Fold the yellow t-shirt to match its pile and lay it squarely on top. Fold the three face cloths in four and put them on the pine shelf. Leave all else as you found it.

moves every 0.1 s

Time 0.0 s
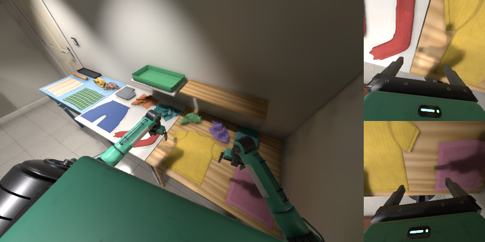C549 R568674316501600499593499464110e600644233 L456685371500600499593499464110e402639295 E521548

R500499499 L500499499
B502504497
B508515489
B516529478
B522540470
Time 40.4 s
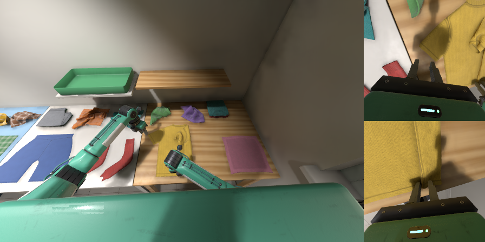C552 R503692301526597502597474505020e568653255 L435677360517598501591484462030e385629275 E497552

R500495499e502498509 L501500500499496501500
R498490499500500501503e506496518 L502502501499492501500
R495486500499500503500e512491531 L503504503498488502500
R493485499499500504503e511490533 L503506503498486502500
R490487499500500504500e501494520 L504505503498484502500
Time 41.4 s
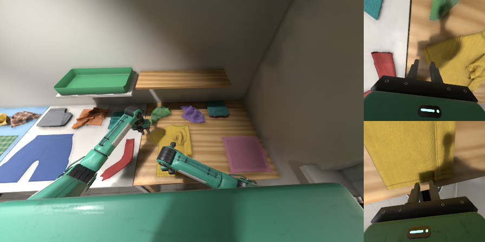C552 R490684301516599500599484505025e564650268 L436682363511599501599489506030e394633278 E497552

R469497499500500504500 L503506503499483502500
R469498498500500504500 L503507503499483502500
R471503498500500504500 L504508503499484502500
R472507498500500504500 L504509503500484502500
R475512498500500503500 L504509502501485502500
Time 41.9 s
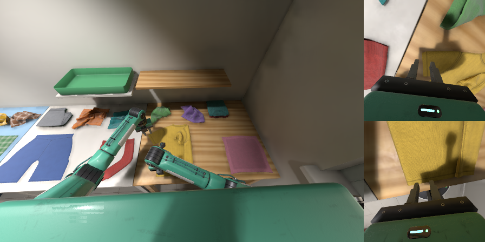C552 R472685300509600500599491505028e552649268 L438687366507600501592493539030e400635278 E497552

R478514498500500503500 L503508501501487502500
R482513499 L503507501500489501500
R488509499501500502500 L503505501500492501500
R494504499
hold
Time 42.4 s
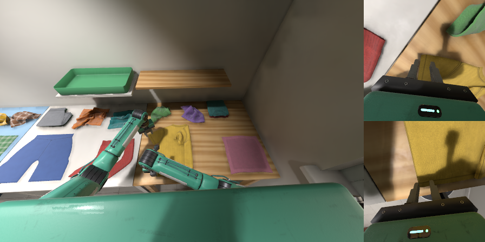C552 R464691300506600500600494505028e546649266 L439691367505600502584495554030e404637278 E497552

hold
hold
R500502499 L501501498
R499505499 L502504498
R499505499 L502505498
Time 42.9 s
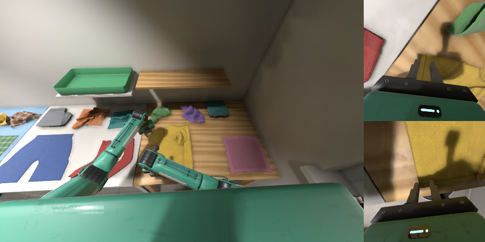C552 R463692300505600500600495505028e546649266 L439692366505600502584495554030e404637277 E497552

R499505499 L502504499
R499505499e499499504 L502504498
R499504499 L502504498
R500502500
L501500499
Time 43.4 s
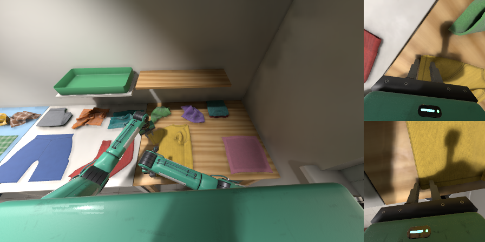C552 R462695300505600500600495505028e545649267 L440694366505600502584495554030e405638277 E497552

hold
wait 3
R501501499 L501500499
R501502499 L501502499
R501503499 L501502499
R501502499 L501502500
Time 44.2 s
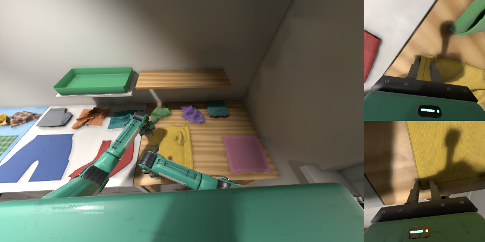C552 R462696300505600500600495505028e545649267 L440695366505600503584495554030e405638277 E497552

R501502499 L501502500
R501502500 L501502499
R501502500 L501502499
R501502499 L501502499
R501503499 L501502499
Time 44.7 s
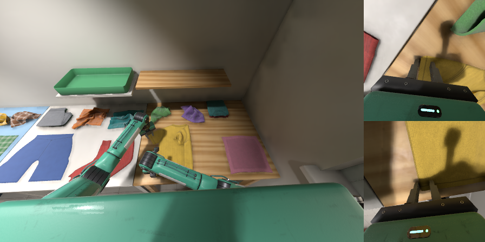C552 R462697300505600500600495505028e545649267 L440696366505600503584495554030e405638277 E497552

R501502499500500500496 L501502499500500500494
R502502499 L502502500
R502502499499500500493 L502502500500500499491
R503502499 L502502500
R503502500500500501496 L502502500500500500495
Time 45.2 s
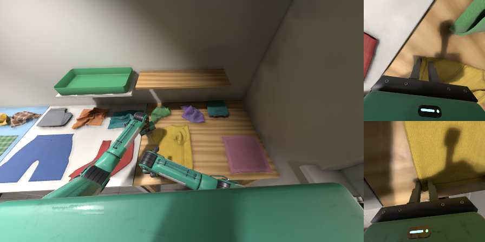C552 R463697300506600500600494505019e545649267 L440696367506600503584494554020e405638278 E497552

hold
R503502499500500500496 L502502499500500501497
R504502499 L502502500
R503502499500500500497 L502502500500500500497
R504502499
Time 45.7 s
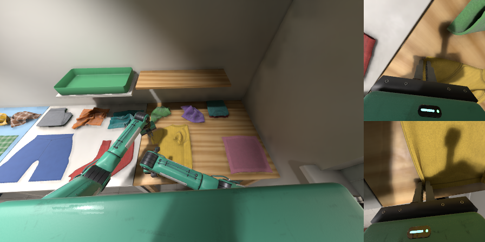C552 R463697300505600500600495505007e546649267 L441696367505600503584494554008e406638278 E497552

R504503499500500500497 L502502499500500500497
L503502500
R504502500
L502501500
R504503499 L502501500
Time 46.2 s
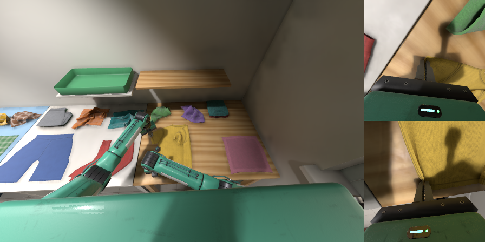C552 R464697301505600500600495505003e547649267 L442696368506600503584493554004e407638278 E497552

L502502500
R503502499 L502502499
hold
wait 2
R502500499 L503495499499501501500
R502497499500500501500 L504488498499503501500
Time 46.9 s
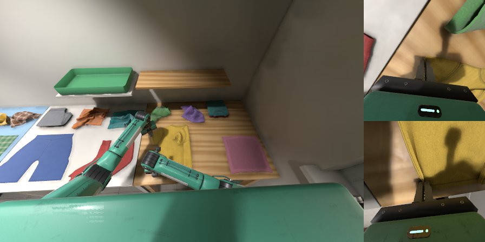C552 R465696300505600500600495505003e548649266 L442695368505600503585495553004e407638279 E497552

R503494499 L507480499500505501500
R503491499500500502500 L509474498499506501500
R503490498500500502500 L511473499499507501500
R504490499500500502500 L512475500499507501500
R505491500 L514478500499507500500
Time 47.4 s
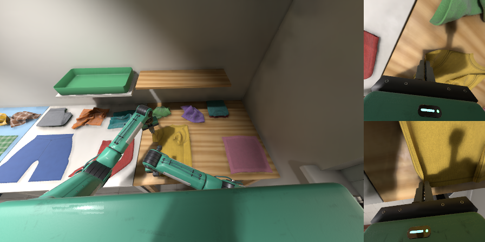C552 R466692300502600500600498505003e550650266 L447683368504600501590496543003e407636282 E497552

R505492500500500502500 L515480499499507500500
R505493499500500503500 L516482499499508502500
R506494499500500505500 L518484500499509503500
R508494499500500506500 L521486501499510503500
R509495500500500507500 L522487501500511504500
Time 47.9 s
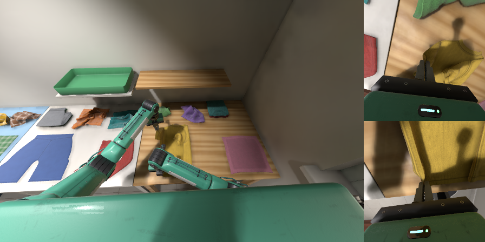C552 R469689300494600500600506505003e555651264 L456674368500600499596500527003e410633287 E497552

R509495500500500507500 L525487500500511504500
R511495499499500507500 L526488500499511504500
R511496499499500507500 L527491501499511504500
R511497500500500507500 L527494501499510504500
R509498500500500508500 L526497500499510504500
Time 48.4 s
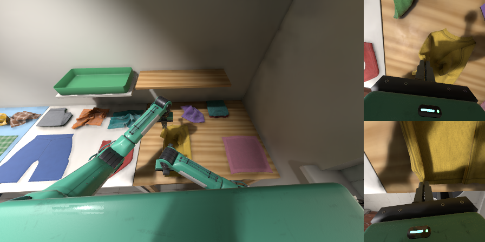C552 R474687300481598499598519505003e564652261 L470670369492600498599508507003e419629295 E497552

R509500500500500508500 L524499500499510504500
R509501500499500508500 L525503500499510504500
R509502499499500508500 L526506500499509504500
R508502499500500508500 L525509500499509504500
R508503499500500508500 L524511500499509504500
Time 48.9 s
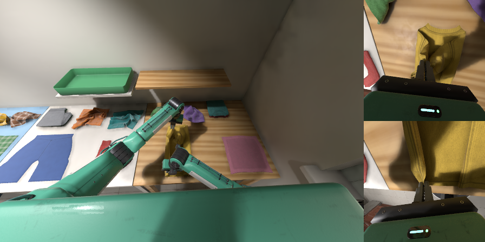C552 R478688301466594498594534505003e574652255 L483673369484599498598516489003e429626300 E497552

R508503500500500508500 L523512501499509504500
R508503500500500508500 L521512500498509504500
R507503500500500508500 L520514500498509504500
R506504499499500508500e516497494 L518515500498508504500
R505505499499500508500e515497495 L517516500498507504500
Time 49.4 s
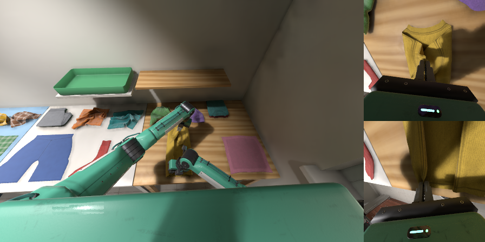C552 R482690301454589497589546504003e583651250 L493680370476597498594522475003e442623303 E497552

R505505500500500507500 L516518500498507504500
R505505499500500507500 L513519500499507504500
R504505499500501506500 L510517500499506503500
R503504499500501505500 L507514500499505502500
R502503499500500503500 L506510499499504502500
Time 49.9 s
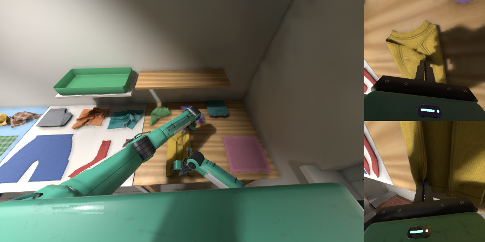C552 R485693301443582498582557504003e589650246 L500691370469595498589528463003e454619304 E497552

hold
L500500499
hold
hold
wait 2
R498499499 L499499499
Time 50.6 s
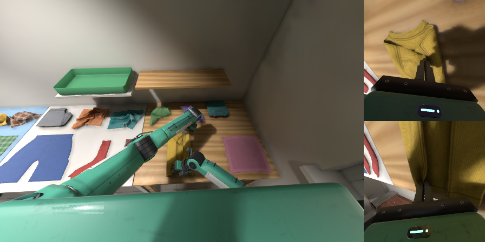C552 R485693301443582497582557504003e589650246 L501691370469595498588528462003e456618304 E497552

L498499499
hold
hold
hold
R500499499500500500506 L500498498500500500506
R501499499500500500517 L500498498500500500518
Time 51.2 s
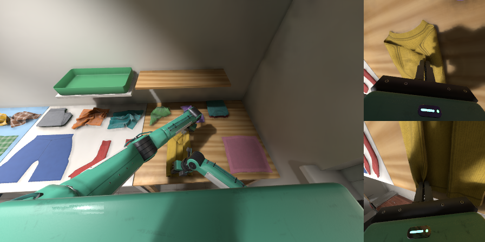C552 R484693301443582497582557504008e589650246 L500691370469595498588528462003e456618304 E497552

R503499499 L502498497
R505498500 L504498496
R506498500 L506497496
R507498500 L508497495
R507498499 L509498495
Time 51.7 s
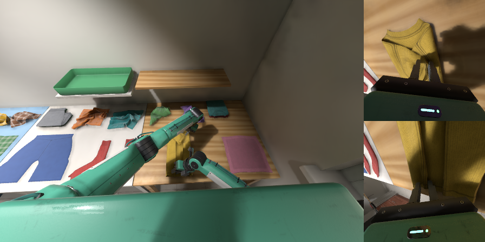C552 R487692301443582497582557504020e592649246 L503691369469595498588528462021e457618304 E497552

R506498499 L509499495
R504499500 L508499496
R503499500 L506498496
hold
L500499498
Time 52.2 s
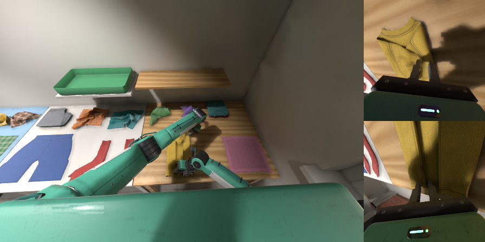C552 R490692301443582497582557504020e594648246 L507690367469595498588528462021e460618303 E497552

hold
hold
R504491500500500499503 L500488498501500498500
R508481501500499497505 L500477497501500496504e482502504
R514474504501498494500 L499471497501501495500
R519472506502497493500 L497472498500502493500
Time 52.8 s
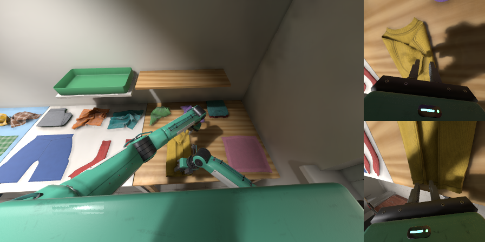C552 R493685302447585497584553505025e596647248 L507683367473596499589525462025e454619304 E497552

R527476511504494494500 L492478499499506492500
R533481515506490495500 L486486500499509493500
R538484519506488495500 L479491502499511493500
R540486522506487495504 L473493504499511492503
R539488526506487496500 L469494504499511492500
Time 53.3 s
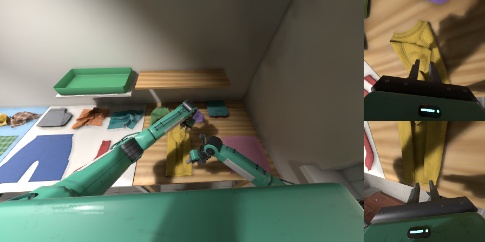C552 R512675311456590497587543525029e609639258 L499675368487599501584511447028e438623303 E497552

R535490527507488496500 L469495504499511492500
R528493527507488496500 L471496504499511492500
R522496527506487496500 L473497505499511493500
R514498527506487497500 L476499505500510494500
R508500527506486498503 L479499506501510495503
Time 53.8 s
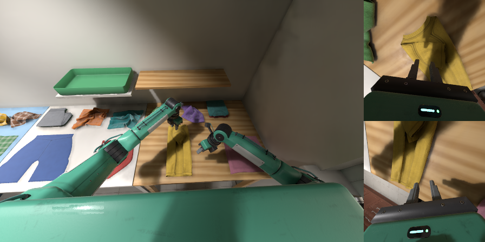C553 R526672327462593498580534550029e617630268 L484674371501600500573500431028e421624301 E497552

R505501527505486498500 L482500505501510495500
R504501529505486498500 L481500506501510495500
R503502530506486498500 L482500506501510495500
R503502530506487498500 L483500506501510495500
R502502530506487498500 L485501506501510495500
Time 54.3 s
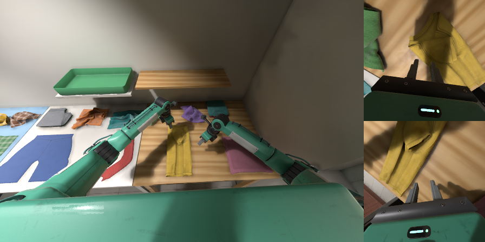C553 R529673343466594498565525572032e614627279 L475675374511599501558495419031e412623299 E497552

R501502530506486498500 L487501506502510495500
R499502530506486498500 L488501505502510496500
R498502529506486499500 L490501504502510496500
R496502528505486500500 L491501504502510496500
R494503527505486500500 L492501503502509496500
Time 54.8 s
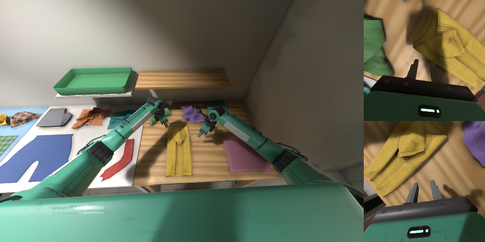C553 R529675359468595498544516588032e608623290 L470676377519598501541493409031e407622298 E497552

R492503526505486500500 L492502503503509496500
R490503525505486500500 L493503503503510496500
R488503526506486500500 L494503502503510496500
R486504526506486500500 L495503502503510496500
R486504523505487500500 L496503501502509497500
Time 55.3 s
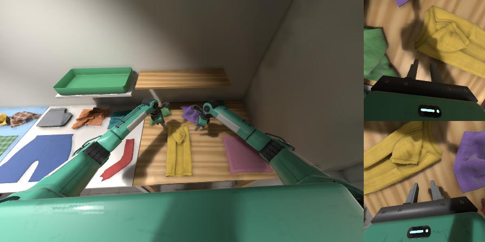C553 R523678374469595498518508598032e597621301 L466678379527596502523496403031e404622297 E497552

R487503520504488500500 L498502501502508497500
R489502516504491500500 L499502501502506497500
R491502511503494500500 L499501500501504498500
L500500499501502499500
R499499500501499500500
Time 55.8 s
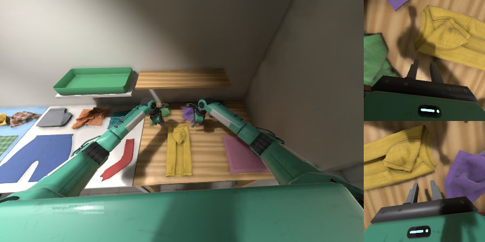C553 R518679381469595498504503600032e589619306 L466679380531595502513497401031e404622297 E497552

hold
R500499499500500500500
R500499499
R499499500 L500500500
R496502502500499499500 L503503502500501501500
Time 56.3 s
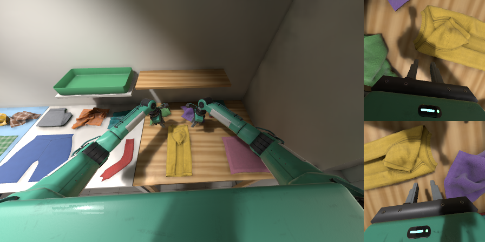C553 R518679381469595498503503600032e589619307 L466679380531595502513498401031e404622297 E497552

R491507506501498498500 L508506506500502503500
R485512511501497496500 L514511511501503504500
R481515515501497495500 L517515514501504505503
R480514514502497495500 L517516514501504505500
R482512512502497496500 L514513513501503504500
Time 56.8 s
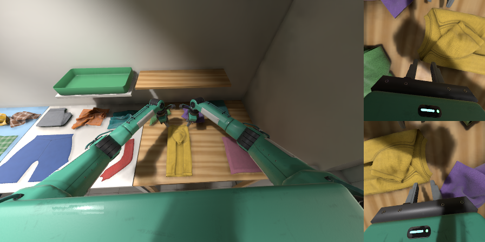C553 R509687388476597498498501600032e575617312 L473687387524597501507499400034e416619303 E497552

R486510509501497496500 L512509509501502503500
R491506507501498497500 L508506506501502503500
R495503503 L504503502
hold
hold
hold
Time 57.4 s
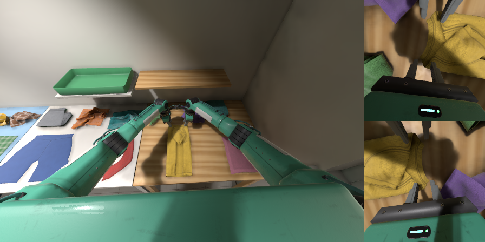C553 R506690391479598499495501600032e566615315 L476690390521598501505500400034e424617307 E497552

hold
hold
R501498498 L500499499
hold
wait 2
R501501498499500500503 L500501498499500500500
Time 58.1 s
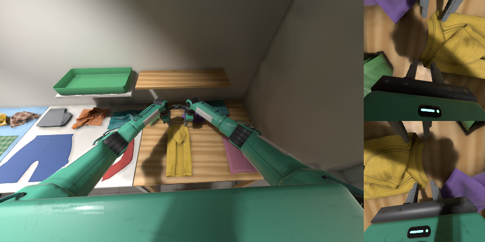C553 R506690391479598499495500600032e566615315 L476690390521598501505500400034e424617307 E497552

R501504498498499499500 L500504498497500501500
R500505498497499499500 L500505498497500501500
R500505498497500499500 L500505497497501500500
R500505498498500499500 L499505497497501500500
R500505498498500499500 L499504497497500501500
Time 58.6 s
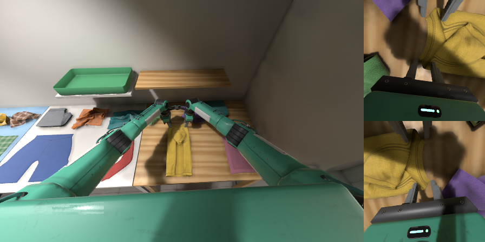C553 R506692391480598494495505600035e562614316 L476692389520598496504495400034e428615308 E497552

L500502497
hold
R501498498
L500499499
hold
